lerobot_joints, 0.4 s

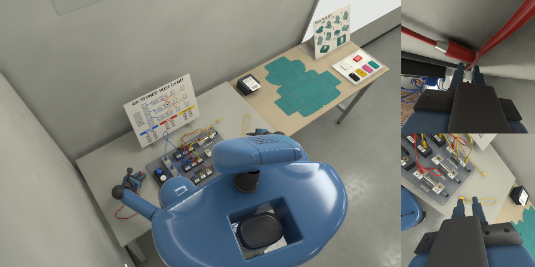R joints 31 -3 142 37 -109 -83, 432 -282 219, 60 30 -74, 79 -37 49, 22. L joints 42 3 91 52 -90 96, 483 340 19, 56 -56 -62, 70 71 -1, 23. Torso joints 667. Base. Camera -262 286 1586, 49 -20 -85, -32 -95 4
{"right_j1.pos": 31.5, "right_j2.pos": -2.5, "right_j3.pos": 142.0, "right_j4.pos": 37.1, "right_j5.pos": -109.2, "right_j6.pos": -82.6, "right_grip.pos": 23, "left_j1.pos": 41.7, "left_j2.pos": 2.8, "left_j3.pos": 91.4, "left_j4.pos": 51.9, "left_j5.pos": -90.1, "left_j6.pos": 96.1, "left_grip.pos": 25, "t1.pos": 666.5, "forward.pos": 0.0, "left.pos": 0.0, "turn_left.pos": 0.0}

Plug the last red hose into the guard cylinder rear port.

{"right_j1.pos": 31.4, "right_j2.pos": -2.5, "right_j3.pos": 142.0, "right_j4.pos": 37.1, "right_j5.pos": -109.2, "right_j6.pos": -82.6, "right_grip.pos": 23, "left_j1.pos": 41.7, "left_j2.pos": 2.8, "left_j3.pos": 91.1, "left_j4.pos": 51.9, "left_j5.pos": -89.9, "left_j6.pos": 95.8, "left_grip.pos": 0, "t1.pos": 666.5, "forward.pos": -0.1, "left.pos": 0.0, "turn_left.pos": 0.0}
